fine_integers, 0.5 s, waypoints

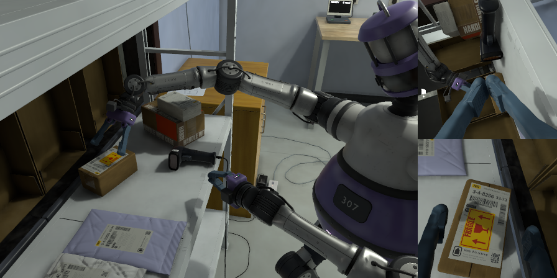R 714 -518 115, 63 31 -71, 43 -90 0, 100. L 494 -246 77, 9 -98 -17, -1 17 -99, 0. Camera 910 374 676, -46 -71 -53, -84 54 -1
71379,-51768,11496,-26864,-6073,-11074,10000,49437,-24623,7668,-1022,23567,-19853,0

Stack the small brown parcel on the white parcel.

72644,-50477,7014,-26953,-6014,-11159,10000,49401,-24592,7731,-1009,23557,-19868,0
